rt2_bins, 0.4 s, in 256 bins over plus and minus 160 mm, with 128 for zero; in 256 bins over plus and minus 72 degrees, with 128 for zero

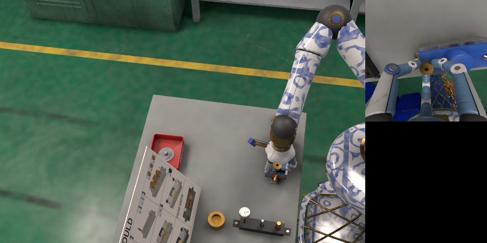R 378 48 71, 0 0 -100, -62 -78 0, 24, tips 0 -20 146, 19 10 147, -16 9 146. Base. Camera 417 793 1558, 17 -50 -85, -98 -19 -9

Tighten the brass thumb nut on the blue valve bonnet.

0 129 129 128 128 128 48 239 128 128 128 127 128 127 129 127 128 128 128 128
